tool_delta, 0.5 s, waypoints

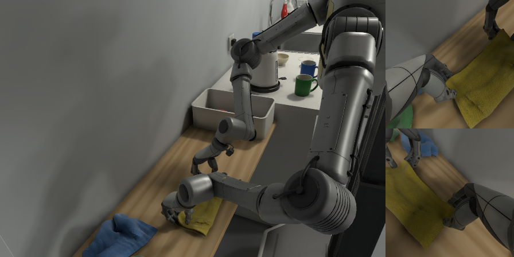R 3 787 865, 6 99 -9, -99 7 11, 24, tips 15 30 135, 25 71 136, 7 71 136, -12 72 131. L -84 788 679, 10 99 3, 79 -6 -61, 25, tips 15 -30 134, 25 -71 135, 6 -71 135, -11 -72 131. Camera 818, -3 54 84, 100 6 0

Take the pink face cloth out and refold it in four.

R492529487500500500499t500499499i500501500m500501500r500500500 L492470487500500500499t500500500i499500500m500499500r500500500
